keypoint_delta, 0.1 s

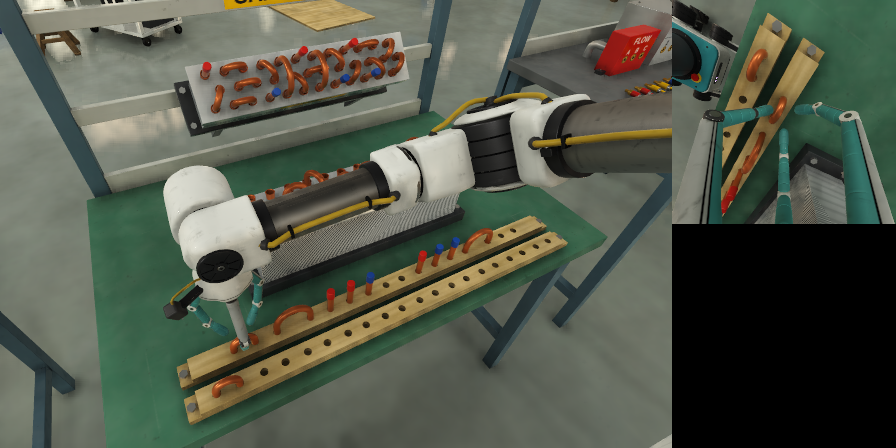R -153 597 336, 0 100 0, -46 0 89, 38, tips 0 -26 199, 22 13 200, -22 13 199. Base. Camera 620, 2 70 71, 100 -2 0

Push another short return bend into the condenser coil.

R500500500496500508504500492t500505500i496497500m504498500
